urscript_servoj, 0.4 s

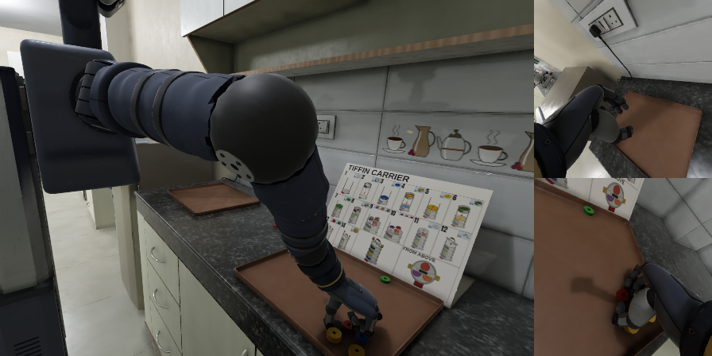R joints 73 83 -119 108 18 -48 108, 409 -493 0, 0 0 -100, 78 -62 0, 20, tips 16 22 106, 17 71 107, 6 43 74, -10 40 66, -21 39 59. L joints 77 51 -58 98 44 -109 78, 592 356 317, 0 0 -100, -65 -76 0, 31, tips 14 -23 124, 24 -70 125, 6 -70 125, -10 -40 66, -22 -39 60. Torso joints 799. Base. Camera -26 -742 426, 61 76 -23, 78 -62 4
servoj([1.2662, 1.4429, -2.0854, 1.8849, 0.3163, -0.8293, 1.8908]) # right
rq_move(202) # right
set_thumb([0.016, 0.022, 0.106]) # right
set_index([0.017, 0.071, 0.107]) # right
set_middle([0.006, 0.043, 0.074]) # right
set_ring([-0.010, 0.040, 0.066]) # right
set_little([-0.021, 0.039, 0.059]) # right
servoj([1.3359, 0.8860, -1.0188, 1.7072, 0.7726, -1.9004, 1.3689]) # left
rq_move(172) # left
set_thumb([0.014, -0.023, 0.124]) # left
set_index([0.024, -0.070, 0.125]) # left
set_middle([0.006, -0.070, 0.125]) # left
set_ring([-0.010, -0.040, 0.066]) # left
set_little([-0.022, -0.039, 0.060]) # left
set_torso([0.799])
set_base([0.000, 0.000, 0.0000])

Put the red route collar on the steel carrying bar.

servoj([1.2582, 1.4341, -2.0854, 1.8822, 0.3088, -0.8317, 1.9032]) # right
rq_move(220) # right
set_thumb([0.017, 0.026, 0.106]) # right
set_index([0.018, 0.066, 0.107]) # right
set_middle([0.006, 0.043, 0.075]) # right
set_ring([-0.010, 0.041, 0.066]) # right
set_little([-0.021, 0.039, 0.060]) # right
servoj([1.3362, 0.8852, -1.0189, 1.7062, 0.7724, -1.9007, 1.3687]) # left
rq_move(173) # left
set_thumb([0.015, -0.023, 0.124]) # left
set_middle([0.005, -0.070, 0.125]) # left
set_little([-0.021, -0.039, 0.060]) # left
set_base([0.000, 0.000, -0.0003])
